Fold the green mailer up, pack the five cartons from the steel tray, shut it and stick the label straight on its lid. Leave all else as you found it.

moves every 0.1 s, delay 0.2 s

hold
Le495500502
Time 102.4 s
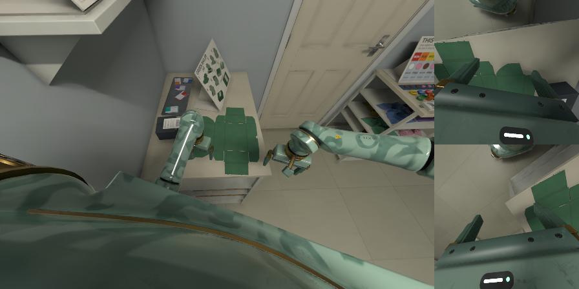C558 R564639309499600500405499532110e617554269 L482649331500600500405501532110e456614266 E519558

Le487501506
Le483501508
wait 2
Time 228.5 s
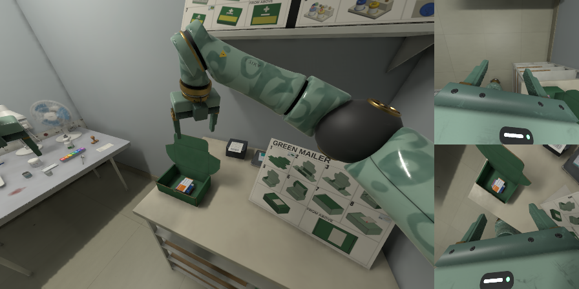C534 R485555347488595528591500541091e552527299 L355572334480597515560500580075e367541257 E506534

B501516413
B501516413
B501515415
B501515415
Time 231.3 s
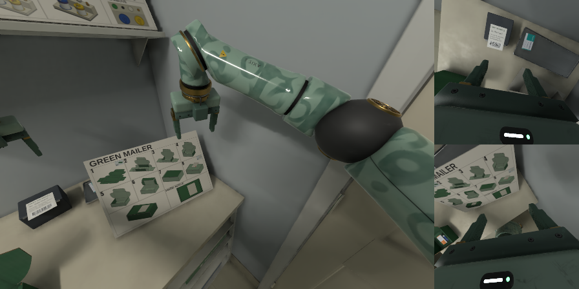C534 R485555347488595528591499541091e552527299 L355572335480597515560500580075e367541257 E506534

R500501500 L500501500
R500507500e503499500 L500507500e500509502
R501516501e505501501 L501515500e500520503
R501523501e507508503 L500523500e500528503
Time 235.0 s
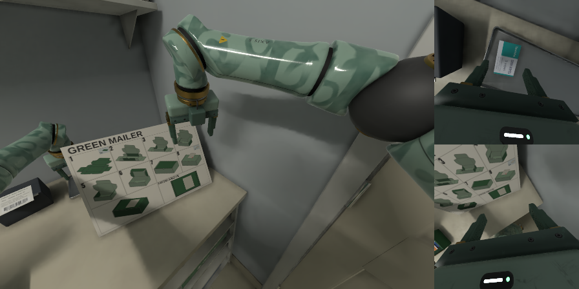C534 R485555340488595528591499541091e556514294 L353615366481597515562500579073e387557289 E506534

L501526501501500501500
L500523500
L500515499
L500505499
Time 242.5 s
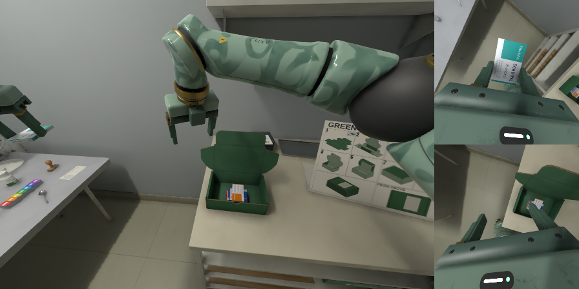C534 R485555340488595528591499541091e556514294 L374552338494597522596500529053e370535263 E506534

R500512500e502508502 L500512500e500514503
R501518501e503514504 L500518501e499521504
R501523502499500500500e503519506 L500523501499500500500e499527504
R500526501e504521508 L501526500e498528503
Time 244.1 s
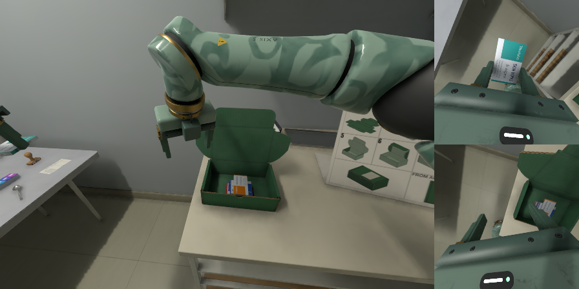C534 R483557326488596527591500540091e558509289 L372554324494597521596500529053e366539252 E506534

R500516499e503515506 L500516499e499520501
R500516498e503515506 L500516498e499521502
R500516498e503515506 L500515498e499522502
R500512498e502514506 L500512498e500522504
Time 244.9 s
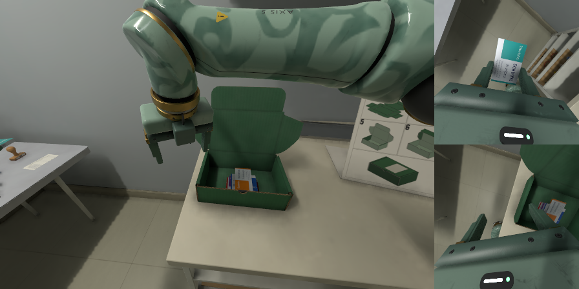C534 R482552318488595528591499540091e559505285 L371550315494597522596500529053e365539245 E506534

hold
hold
R509499497501480498460 L507499500500511500500
R520498495502459497460 L516499500500522500500
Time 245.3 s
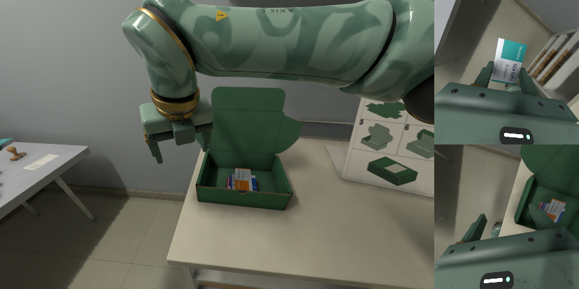C534 R482553318488595528591499540091e559506285 L371550315494597522596500528053e365539245 E506534

R536497493502452496461 L529499501500526500500
R549495491502452496500 L540500501501526500500
R560493489501452496500 L550500501501526500500
R566492490501451495500 L559500501500526499500
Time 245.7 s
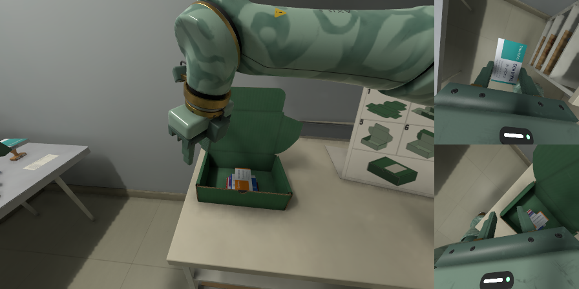C534 R499551314476595518540492592044e578508284 L385550316502597524599500489053e365539247 E506534

R567492492502451495500 L567500501500526499500
R565491494501455497500 L572500501500526499500
R563488497499476503500 L577500501500527499500
R560486502497500510500 L579500502500526499500
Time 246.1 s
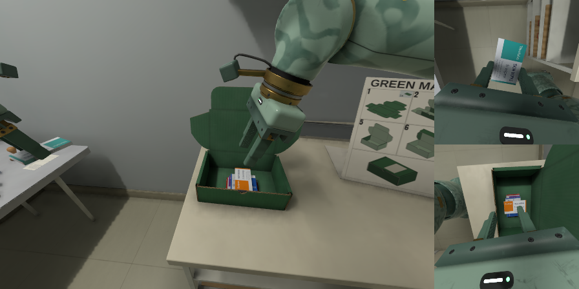C534 R524548312473596505478489597044e601510276 L410550317510597522590500456053e369540258 E506534

R561483506495511514500 L580500502501526499500
R561479511494514515500 L579500501501526499500
R554477517494514515500 L576500501500526499500
R543476524495514515500 L572500501500526499500
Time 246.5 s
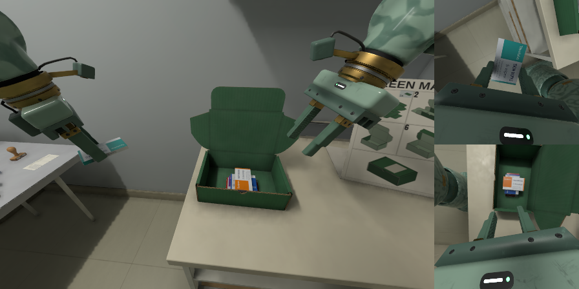C534 R550540315455590503488491599044e619517263 L444551317518597516566501425053e382539280 E506534

R523474539493512513500 L569501501500524499500
R505473550491509511500 L567502501501521498500e552501534
R491477548490507509500 L570504502501519498500e557503531
R488483538492505508500 L573506500500518499500e562501527
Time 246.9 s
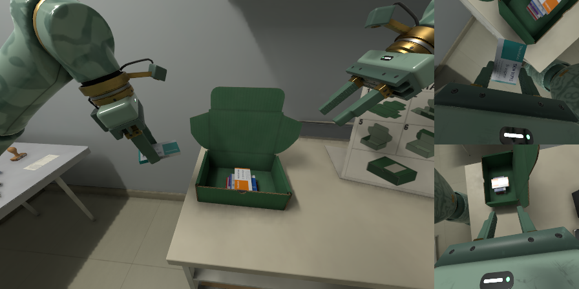C534 R561528333437578501506503600044e615517267 L478552318524597508532500405053e403538297 E506534

R492491521496503505500 L573508500500518499500e561500520
L568510501501517499500e558501514
R498498500500501500500 L557511502501517499500e549503508
L543513504501517499500
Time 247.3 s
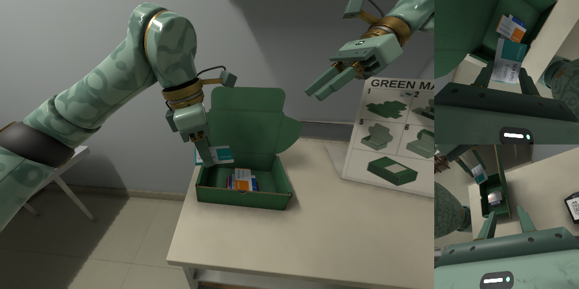C534 R558525341433574499509510599044e604514276 L504555318525597502509499400053e429538306 E506534

L525518507501512499500
L511523509501506499500
L503528509500503499500
L501530507500501500500
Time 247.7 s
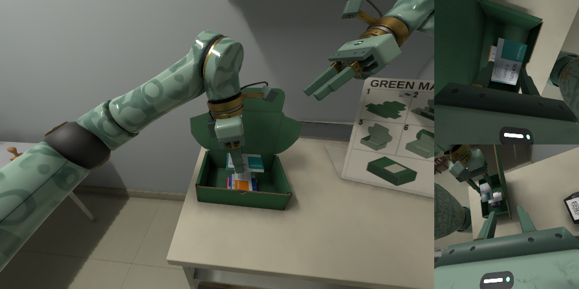C534 R558525341433574499509510599044e604514276 L517563321525597498490500400053e439541308 E506534

L500528504
L500522501
L500512500
L499504500
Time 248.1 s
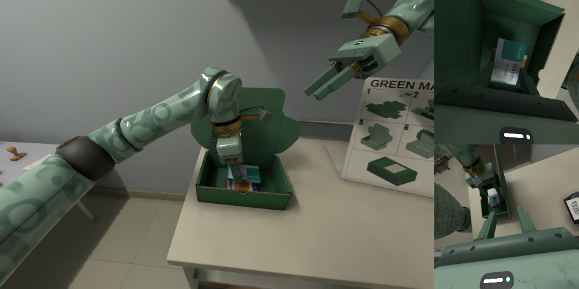C534 R558525341433574499510510599044e604514276 L517575323525597497489500401053e438548308 E506534

hold
hold
R500500499
hold
hold
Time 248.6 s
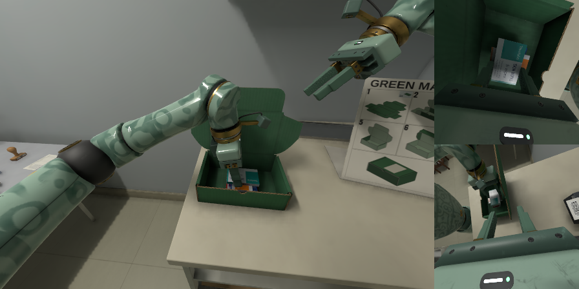C534 R558525341433574499509510599044e604514276 L517576323525597497489500401053e438549308 E506534

L500499499
R499499499
hold
L499500499
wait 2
L500499499
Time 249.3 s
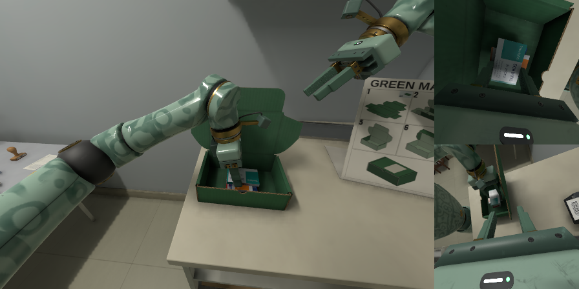C534 R557525341433574499509510599044e604514276 L517576323525597497489500401053e437549307 E506534

L500499499500500500517
hold
hold
hold
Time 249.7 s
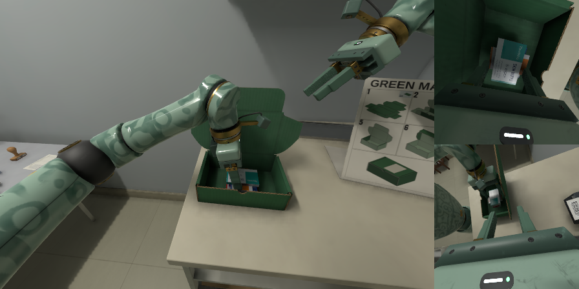C534 R557525341433574499509510599044e604514276 L517576323525597497489500401070e438549308 E506534

R493506499500500502500 L499485497
R482519499500500504500 L498458493e504476501
R482520499500501505500 L487451488500500499500
R491510498 L468467484500500497500
L446482486500500495500
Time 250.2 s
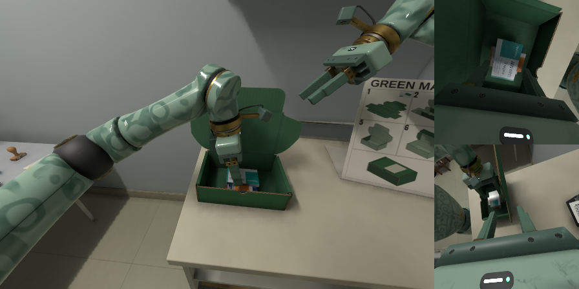C534 R552531341430571499509510599044e607519276 L514563320526597497489500401070e436542308 E506534

R498499499 L428489491499500495500
L427488503497500492500e433512479
L437483519495500487500e446514477
L448478535493499482500
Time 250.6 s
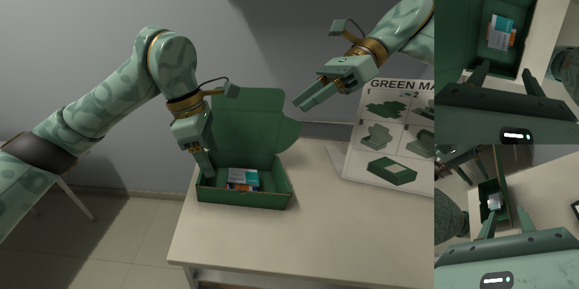C534 R551531340429570500510510599044e608520276 L488556318536593497490500401070e411544302 E506534

L453473548492499478500
L464474555493499476500
L480477555493498475500
L498487553494498479500
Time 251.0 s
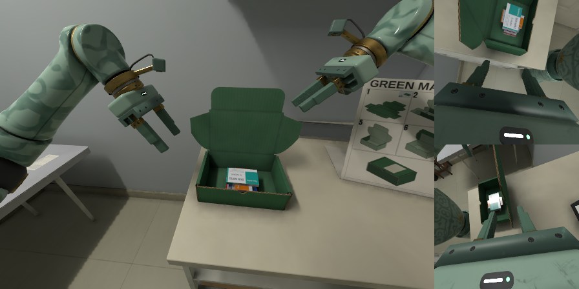C534 R551532341429570500510510599044e608520276 L470547334559580489490494401070e400546296 E506534

L514502551497499487500
L523511549499499492500
L519510535500498495500
L510506517
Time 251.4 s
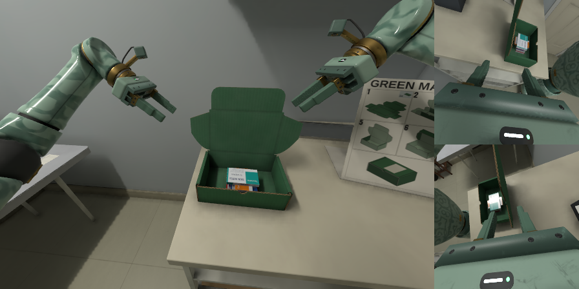C534 R551532341429570500510510599044e608520276 L471543356578560484488489401070e415541303 E506534

L503502506501499499500
hold
hold
L500500500
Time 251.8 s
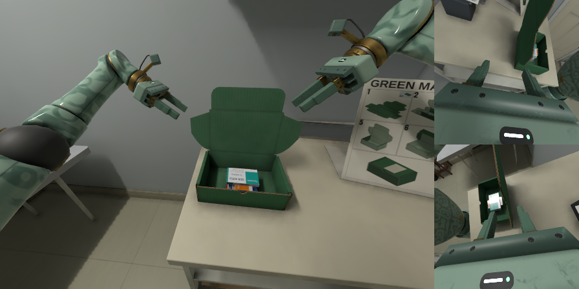C534 R551532341429570500510510599044e608520276 L474545364581557485489489401070e420540305 E506534

R498500499 L501500499500500500479
R482514501499500503500 L521504498499500497500
R463531502499500506500 L545509498497499493500
R463532503499500506500 L541509498497499494500
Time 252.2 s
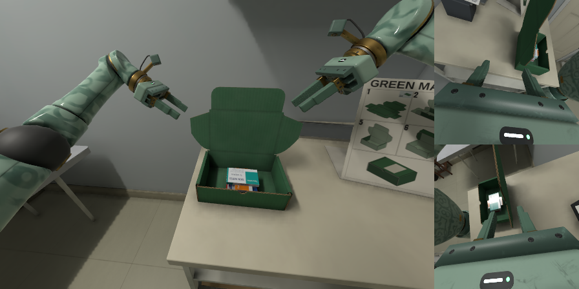C534 R549534341428569499510511599044e608522277 L478546364582556485489489401049e421541305 E506534

R475519501500501505500 L519503498499499496500
R487507498500501503500
R495502498
R500500500500500501500
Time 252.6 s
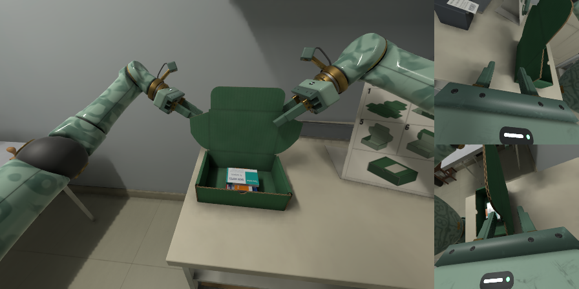C534 R537543341424565499509512599044e607530279 L489549363585550485490487401049e424547306 E506534

hold
R500499499500500500460 L500499499
R500499499500500500460
R500499500500500500470
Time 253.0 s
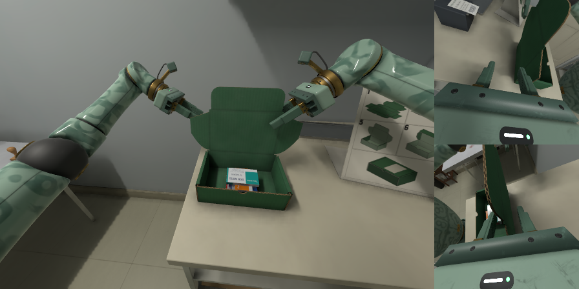C534 R537544341423564499509513599030e607530279 L489549363585550485490487401049e424547306 E506534

hold
L500499498
L500498490e495511499
L500496481
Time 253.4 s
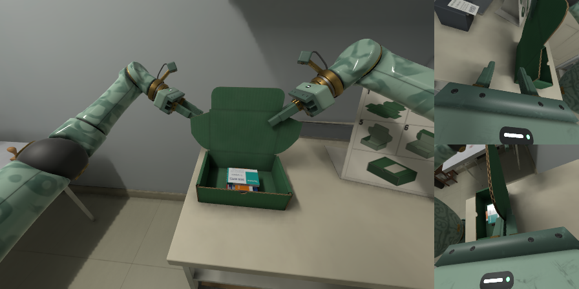C534 R537544342423564499509513599002e607530279 L489549363585550485490487401049e424547306 E506534

L500496475
L500496472
L505496473499500496500
L513496476499500492500
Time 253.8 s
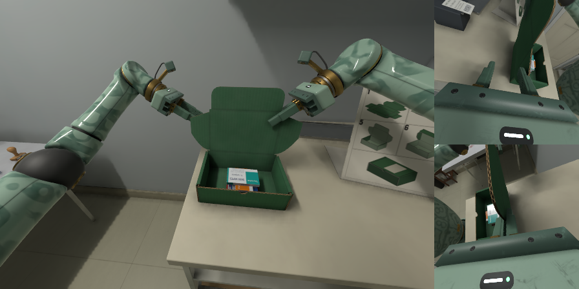C534 R537544342423564498509513599002e607530279 L489548355585550485490488401049e418555303 E506534

L522497482499500490500
R499500500 L528497489499500489500
L531498495499500492500
L530498499499499495500
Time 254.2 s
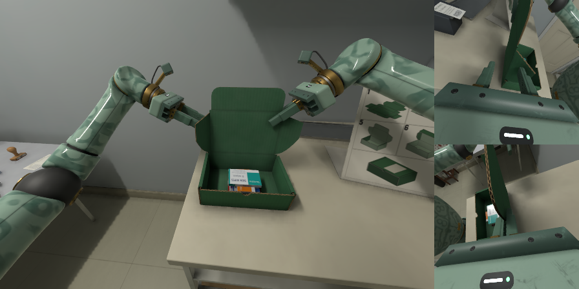C534 R537543341423564498508513599002e607530279 L495547347590540486490488401049e419566301 E506534

L522498500
L510499500500500499500
hold
L501500500
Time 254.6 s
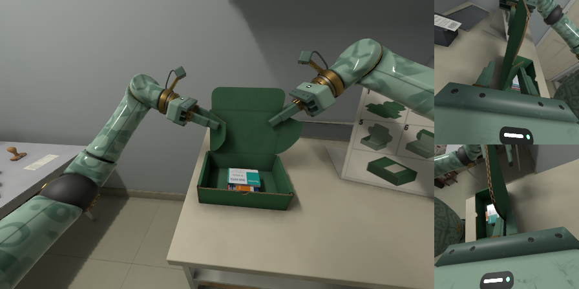C534 R537544342423564499509513599002e607530279 L505546346593534485489487401050e424568302 E506534

hold
hold
L500499500500499500460
L500499500500500500460
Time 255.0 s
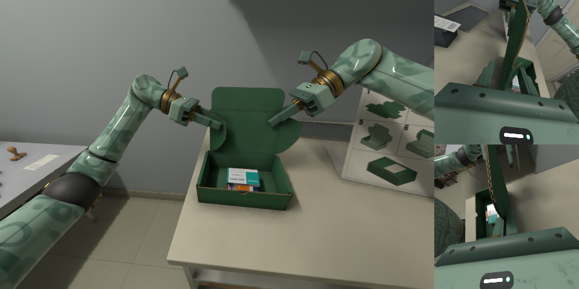C534 R537544342423564499510513599002e607530279 L505546346593534485489487401050e424568302 E506534

L500499500500500500460
L500500500500499500489
hold
hold
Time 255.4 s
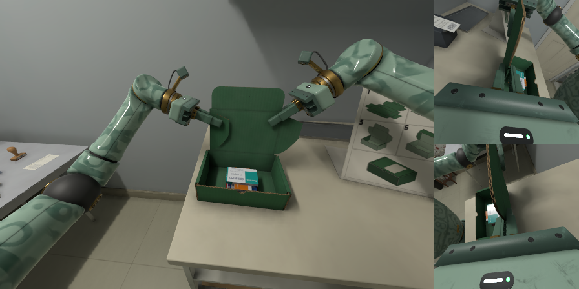C534 R537544342423564500510513599002e607530279 L506546346593534484488487402007e425568302 E506534

hold
hold
R499499498500499500514
R499499498500499500512
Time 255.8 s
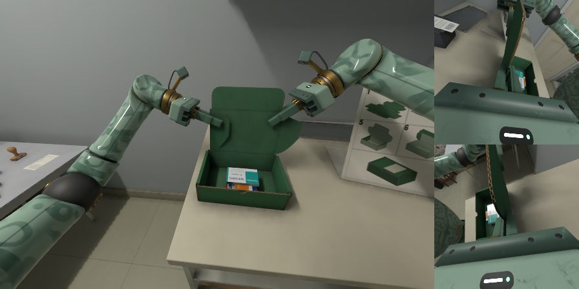C534 R537544342423564500510513599002e607530279 L506546346593534484487487402006e425568302 E506534

hold
hold
R508493498500500499500
R527478497498500496500
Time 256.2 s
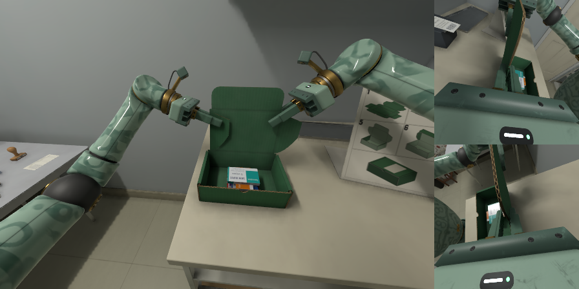C534 R537544342423564499509513599015e607530279 L506546346593534485489487401006e424568302 E506534

R542469501497500494500 L499500500500499501500
R542476513497500495500
R533492523498500496500
R519518524
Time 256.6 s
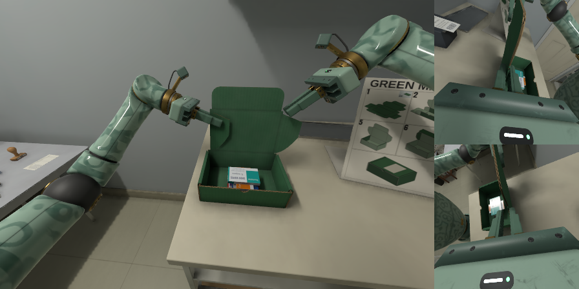C534 R551534344427568497510515598014e604522279 L505546346593534486489487401006e424568302 E506534

R507538517
R498538504500500499500
R493526490
R494511481
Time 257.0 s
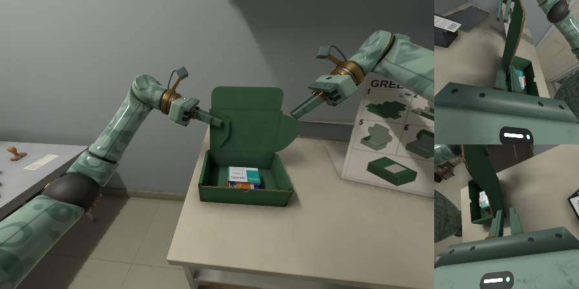C534 R555546351428570496510516598014e599526283 L505546346593534486489487401006e424568302 E506534

R496502476
R496496472e526501480
R494495471e523500480
R487494473e515500487
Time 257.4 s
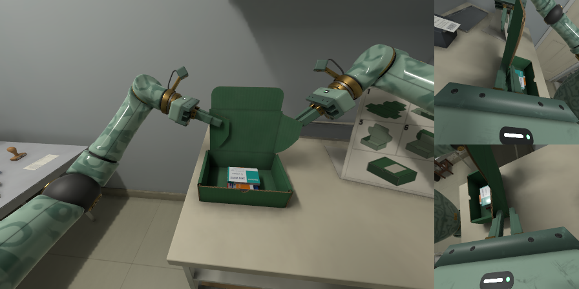C534 R553548340429570497511515598014e611529276 L505546345593534482486487402006e424567302 E506534

R482494479e508501492
R479496488
R480499493502499500500 L500500501504496500500
R486504489516499499500 L499501492517498498500
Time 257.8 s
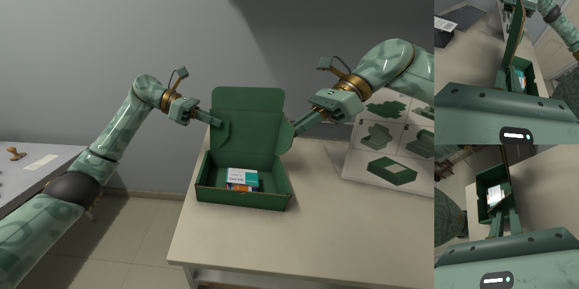C534 R547547333429570497511515598014e615529272 L505546346593534484487487402006e424567302 E506534

R493508482529499497500 L498502481530498497500e485525487
R496511475535499496500 L498504472536498496500e482533481
R496515474536499496500 L497507469536499496500e481533477
R496519477534499496500 L497511469534500496500
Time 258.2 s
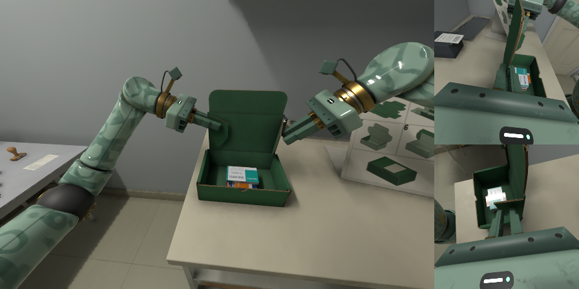C534 R543550327432570522511479597014e625533262 L504547339594533498490524403006e419576297 E506534

R496521480532499496500 L498514471533500496500
R497520485532499496500 L499515477533501495500
R501514488529499497500 L499513483529501495500
R510502491517498499500 L500507490517501497500
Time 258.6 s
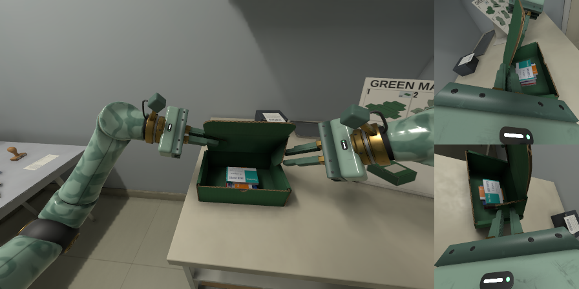C534 R542559319436554555508434575014e635541246 L503552328596525514492568427006e411589286 E506534

R517488493505499499500
R515466492500502498500
R505449490499504497500e500481499 L500500499501500499500
R489447490499506495500e492472519
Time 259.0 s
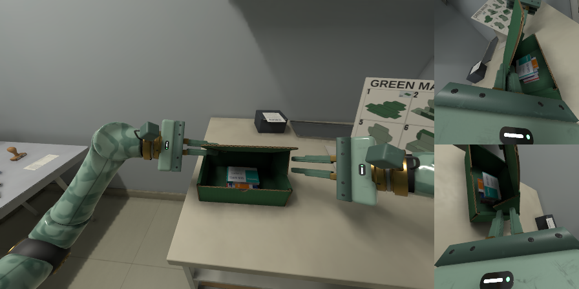C534 R547554315437546562507423564014e637541236 L503554325596521516493578438006e409592282 E506534

R473455494497508493500e481464541
R457469501492509492500e467455559 L500499500
R446483507483508493500e451451565
R440495511469506495500
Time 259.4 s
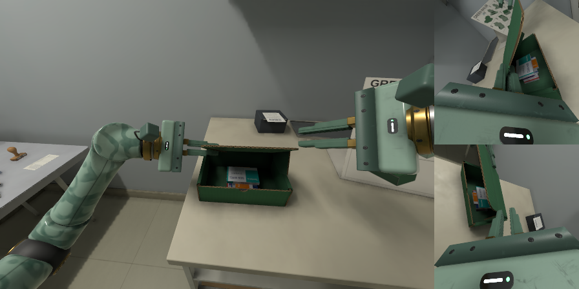C534 R538536313449556565507427568014e630527251 L503554325596521516493578438006e409592282 E506534

R439503511457504497500
R447504506453503498500
R460502502457503498500
R479500500473502500500
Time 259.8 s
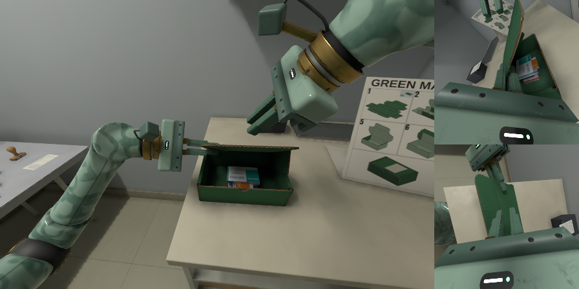C534 R511535316458589519509483598014e600511276 L503554325596521516494578438006e410592282 E506534

R493500500489501501500
hold
hold
hold
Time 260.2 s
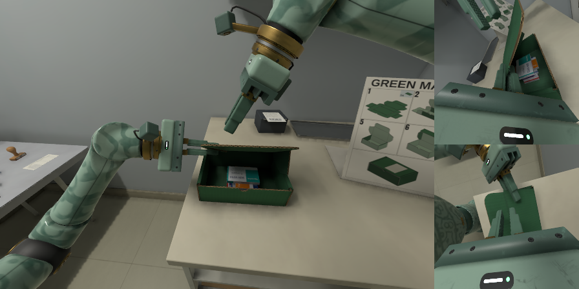C534 R508535317458591504510501599014e590510281 L503554325596521516493579438006e409592282 E506534

hold
hold
R498502497
R489513486
R480525474
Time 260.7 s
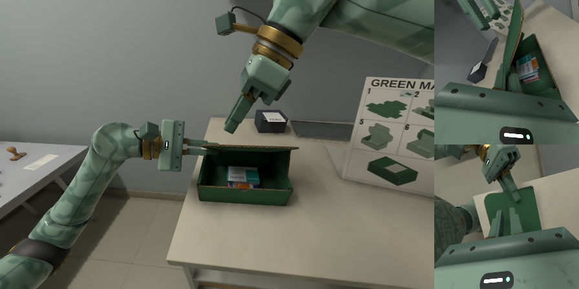C534 R508535317458591504510500599014e590510281 L503554325596521516494579438006e409592282 E506534

R483534465
R490537463
R496534476
R499529493
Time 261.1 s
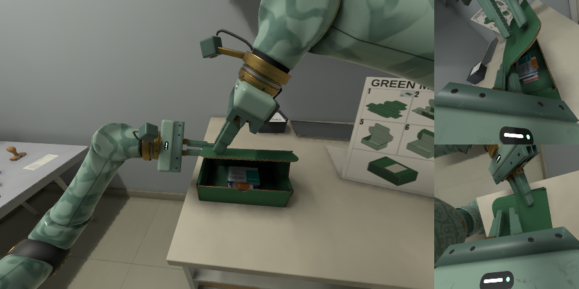C534 R502547306458591506511499599014e593515283 L503554325597521515493579439006e409592282 E506534

R501523507
R503517514
R503511517
R503508517499500499500 L500499498501500499500
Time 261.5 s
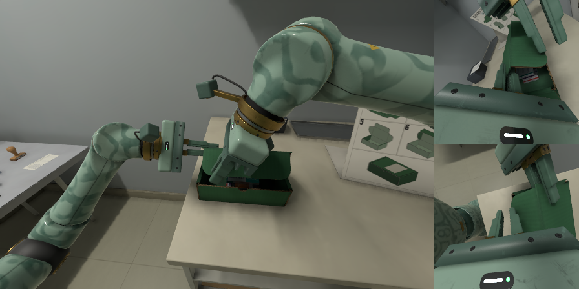C534 R501557304458590505511499599014e594521284 L503554325596521517493579439006e409592282 E506534

R501510509 L499504495508500498500
R500513500 L499510491516501497500e498518480
R500513495 L499513490519501497500
R500510493 L500514490518501498500
